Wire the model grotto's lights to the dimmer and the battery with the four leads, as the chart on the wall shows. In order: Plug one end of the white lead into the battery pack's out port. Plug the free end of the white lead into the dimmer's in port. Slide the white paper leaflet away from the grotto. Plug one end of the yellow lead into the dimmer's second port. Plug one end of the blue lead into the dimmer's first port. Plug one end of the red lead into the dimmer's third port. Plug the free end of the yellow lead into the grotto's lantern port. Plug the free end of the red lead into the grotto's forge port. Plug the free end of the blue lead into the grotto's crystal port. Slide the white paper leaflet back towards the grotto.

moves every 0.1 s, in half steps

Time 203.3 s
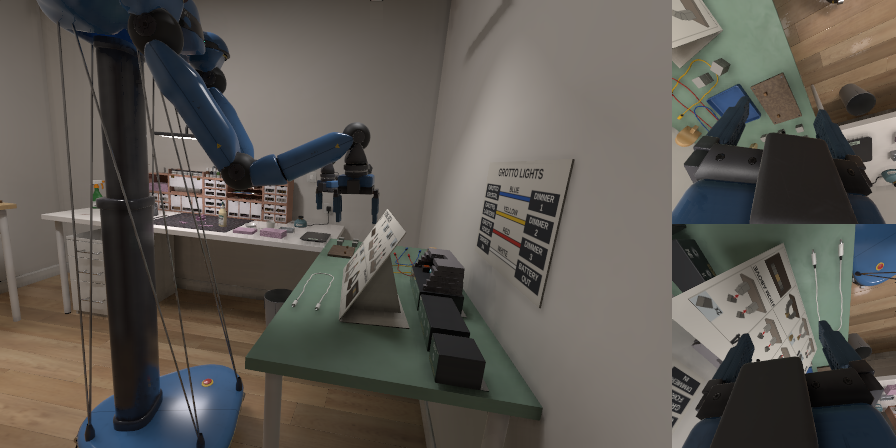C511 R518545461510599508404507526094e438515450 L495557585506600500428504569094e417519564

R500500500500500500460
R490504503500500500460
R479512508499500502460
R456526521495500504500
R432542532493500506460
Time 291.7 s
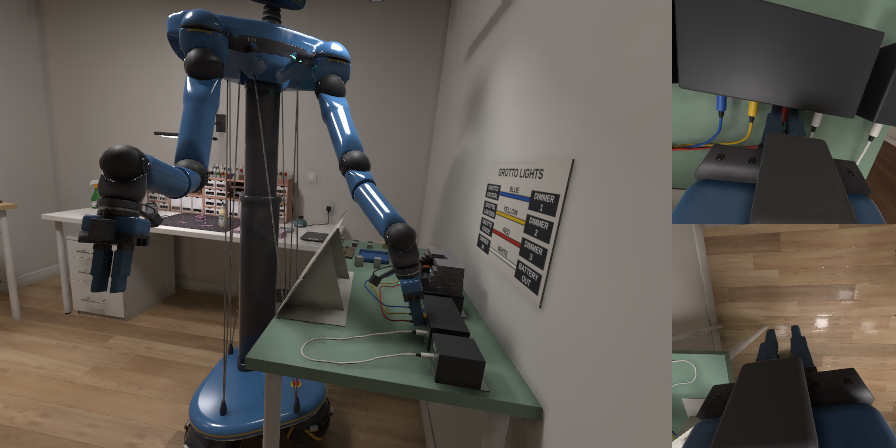C511 R404569374503595468400503498022e395522473 L562603430532595496486500401011e516506494

L494500502
hold
hold
hold
L498498501500500500500 B500500500
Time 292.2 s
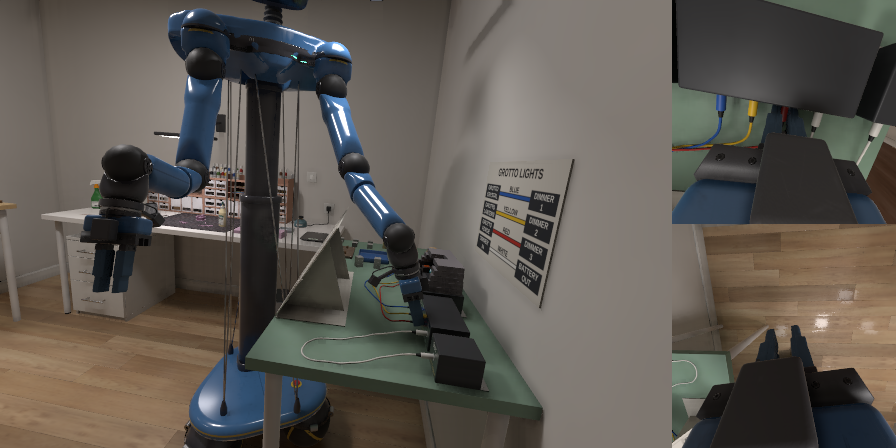C511 R404568374503595467400503498022e395522473 L562603430533594495486500401011e515507496

hold
hold
hold
hold
R498500501
hold
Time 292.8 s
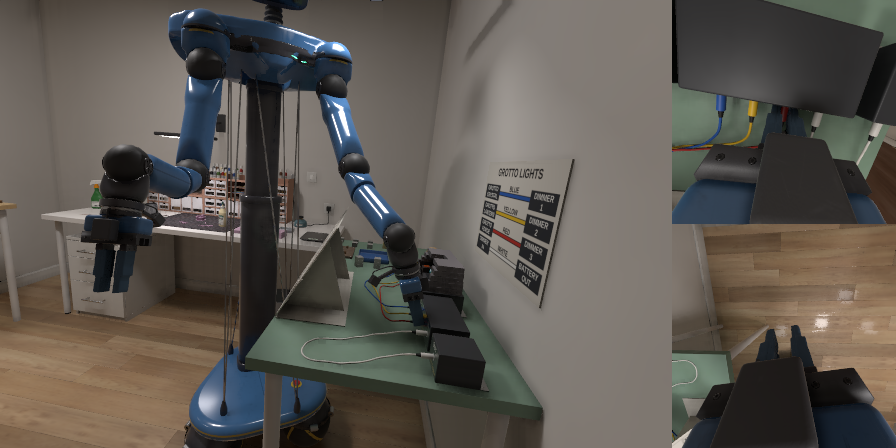C511 R405568374503595467400502498022e395522473 L562603430533594495486500401011e515508496

hold
L498498501500500500514
L498498501500500500511
hold
hold
hold
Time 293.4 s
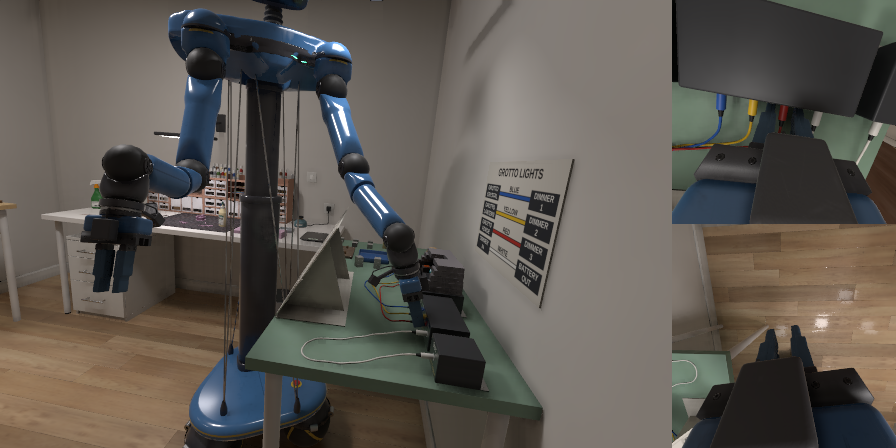C511 R404568374503595467400503498022e395522473 L562603430533594495486500401024e515508496

L498494501
L494486502
L487468504
L481446505
L476426509
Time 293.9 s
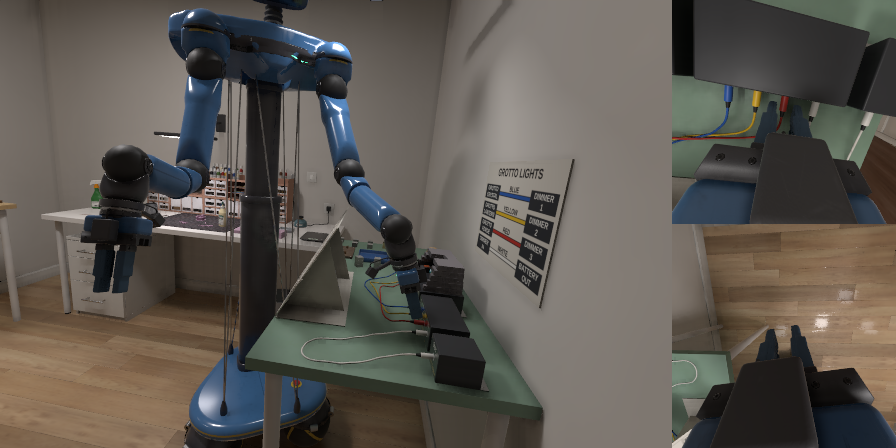C511 R404569374503595468400502498022e395522473 L559596430533594495486500401022e511513503

L469410515
L473406530
L484408546502498501500
L497416561502496501500
L508424573502494501500
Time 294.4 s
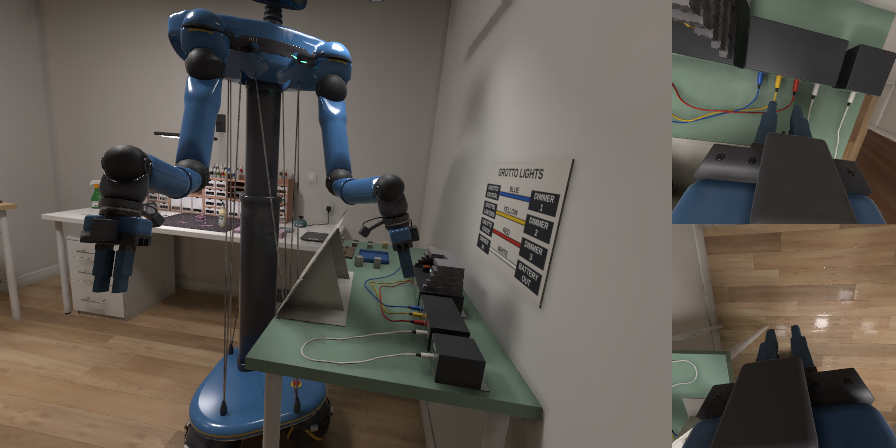C511 R404569374503595468400503498022e395522473 L554571440532595495487500401022e505522516

L514438585501492502500
L517452595501492502500
L518466601502492501500
L519474603502490501500
L519482595502488501500
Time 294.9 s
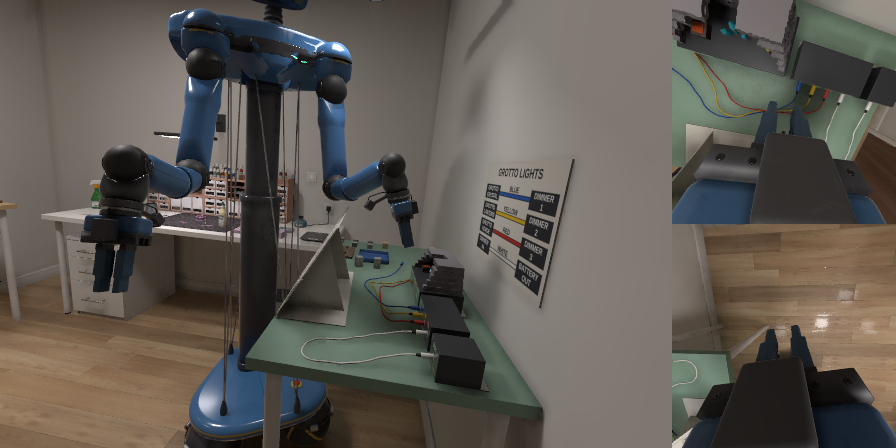C511 R404568374503595467400503498022e395522473 L558559465531595498494499400022e502527532

L517490580502488501500
L513494559501492502500
L507496538500494500500
L504498520502496499500
hold
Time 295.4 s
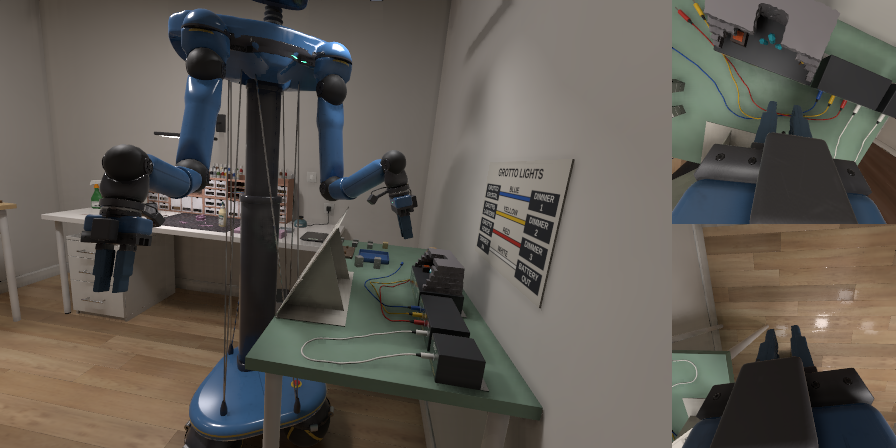C511 R404568374503595467400503498022e395522473 L561557480530595500501500400022e499529540

L501500502
hold
hold
B497502502
B488508507
B476515514
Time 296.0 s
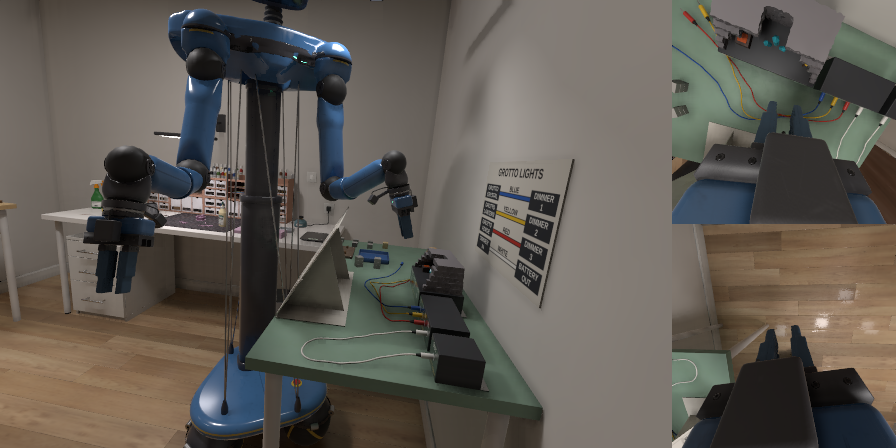C511 R406569375503595468400503497022e396522475 L562557482530595502503501400022e499529543

B467520519
B462523522
B461523522
B465521520
B474516515
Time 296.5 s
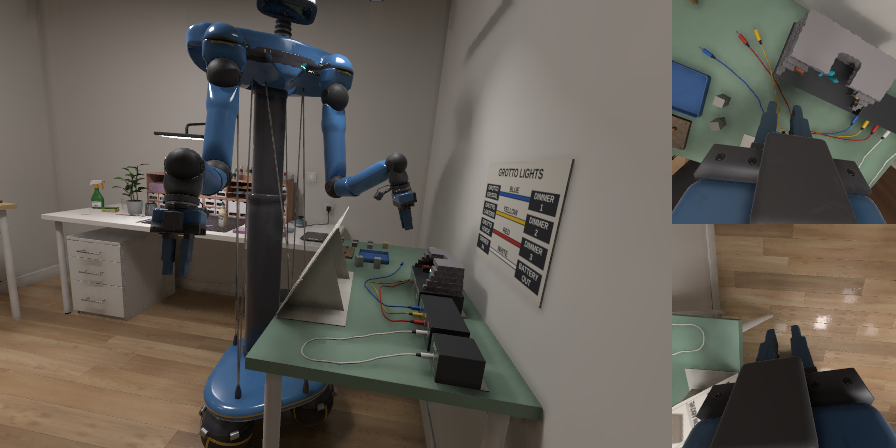C511 R423567399506594467401502489022e405522495 L570557518529596503510500401022e502529570

B486509509
hold
hold
hold
hold
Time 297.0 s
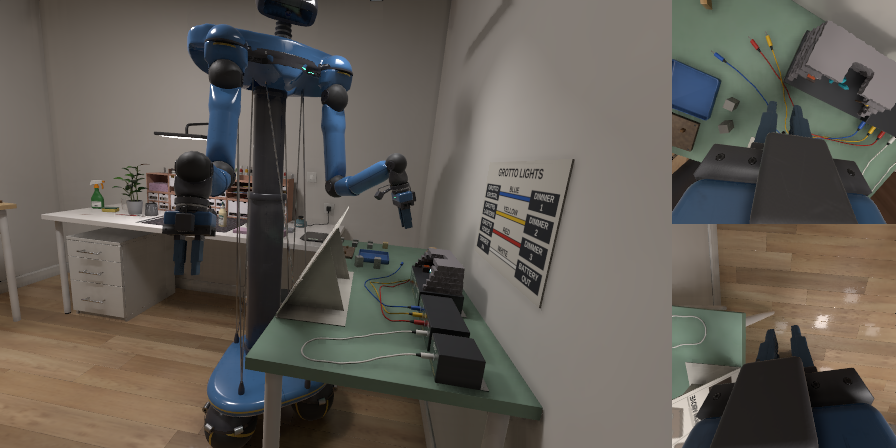C511 R426569401506595468401503488022e406522498 L570557522530595504512500401022e503529576

hold
hold
hold
hold
hold
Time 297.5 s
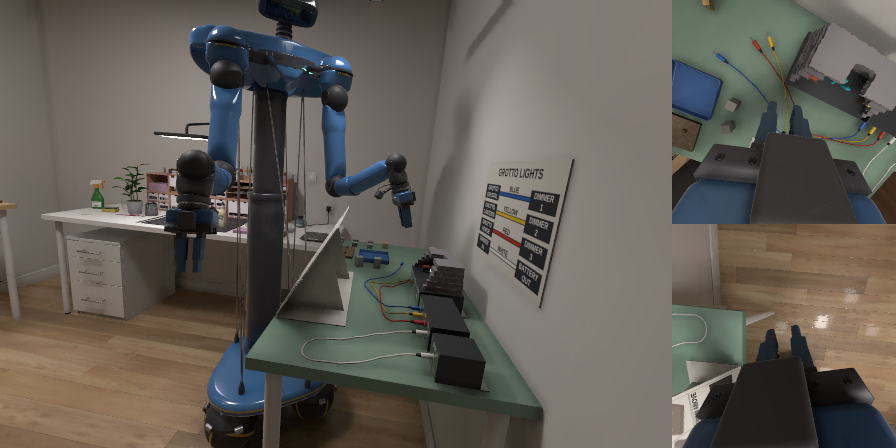C511 R426568402506594468401503488022e406522498 L571557523530595504512500401022e503529576

hold
L506502507500496500500
L513506515498492501500
L524512524496484501500
L535518534495478504500
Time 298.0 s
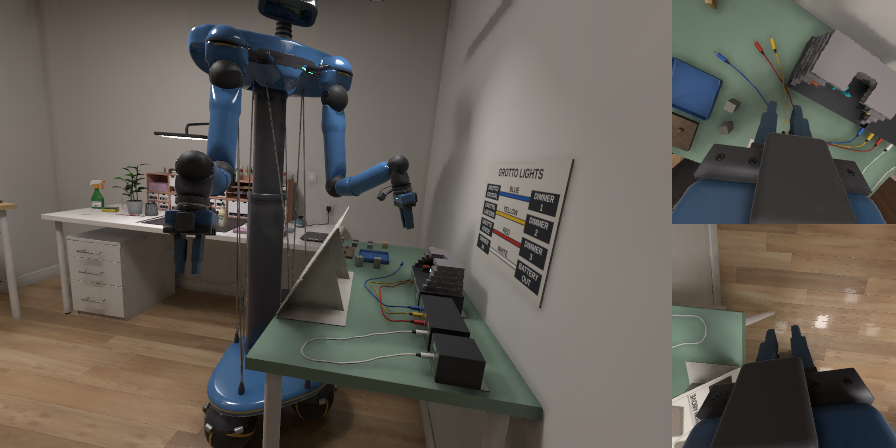C511 R426569401506595468401503488022e406522498 L573558524529596504516500401022e503529576

L548526543493472504500
L557534548492466502500
L559546548492466502500
L559556546492468502500
L554570537494472502500
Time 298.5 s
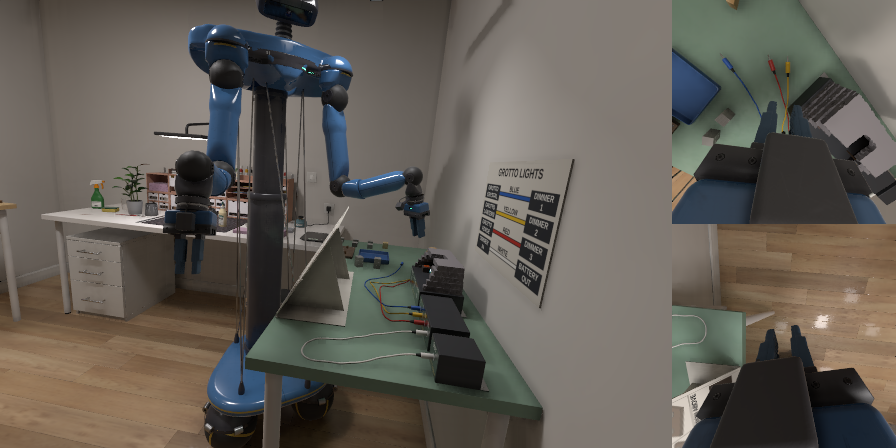C511 R426569401506595468401503488022e406522498 L588570537524597506546494412022e508528576

L549580526494476502500
L541586513496480501500
L535588505496484499500
L525578499496490499500
L520564496498494499500
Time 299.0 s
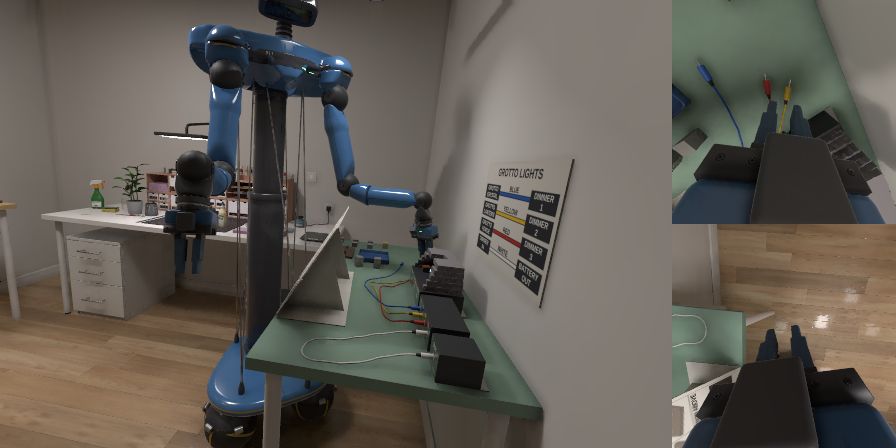C511 R426569401506595468401503488022e406522498 L599593541521598505561491422022e516526574

L512544497498496499500
L506526498
L502510499500500500500
hold
hold
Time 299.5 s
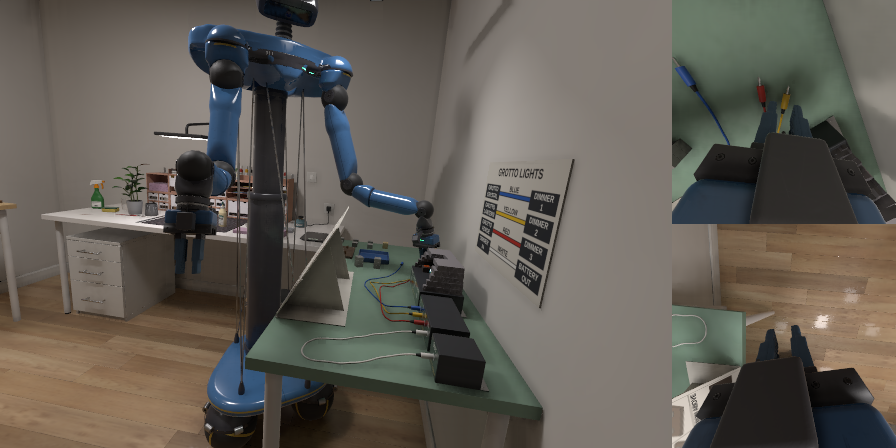C511 R426568401506595468401503488022e406522498 L601599541522598505563490423022e519525573

hold
L500500500
hold
L500500500
hold
L500500500500500500494
L501504498
L505510495500502500500
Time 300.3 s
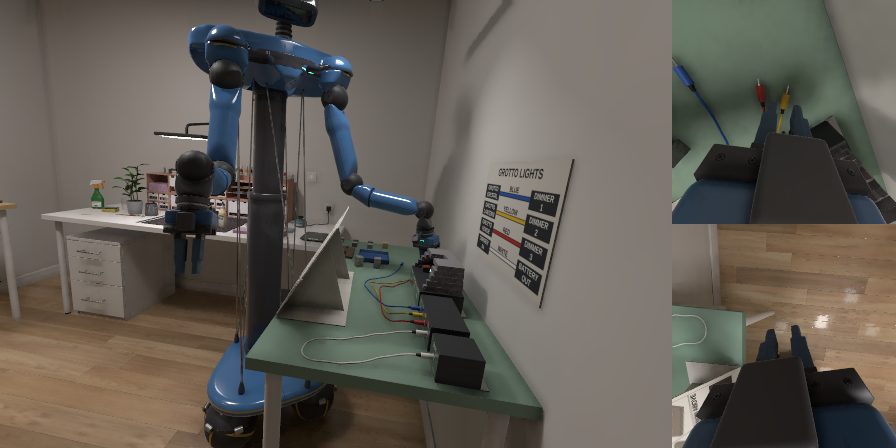C511 R426568401506595468401503488022e406522498 L601600540522598505563490423021e519525573

L507520494500502500504
L505530496500502500500
L502534499
L502530499
L500522500
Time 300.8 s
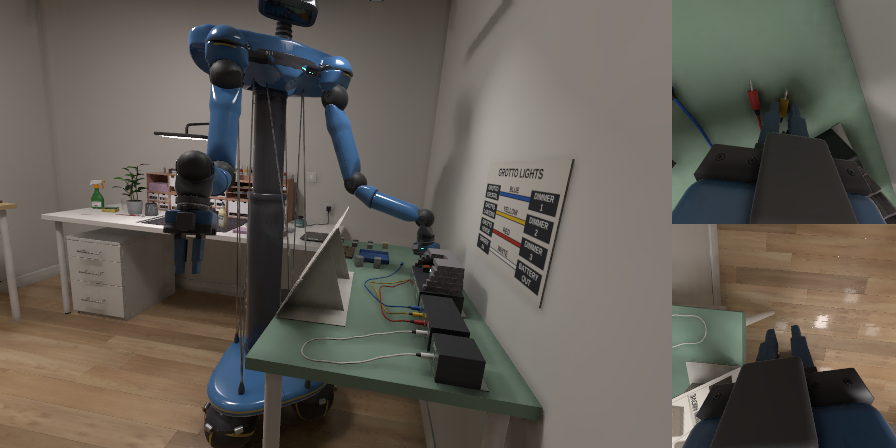C511 R426568401506595468401503488022e406522498 L603607539521598505562491422016e523524571

L498512501500500500484
L500504500
hold
hold
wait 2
L496496501
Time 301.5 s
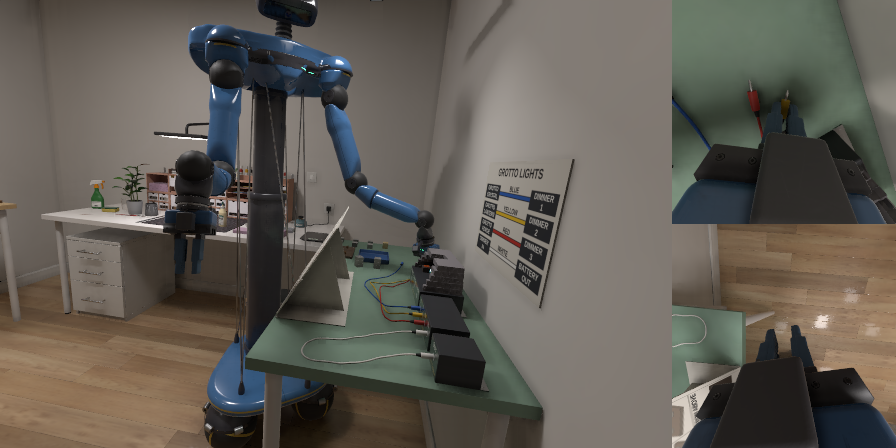C511 R426569401506595468401503488022e406522498 L602609539522598505562491422010e523523570

L490486503
L482468503
L472454504
L459442503500502500500
L446434501501504502500
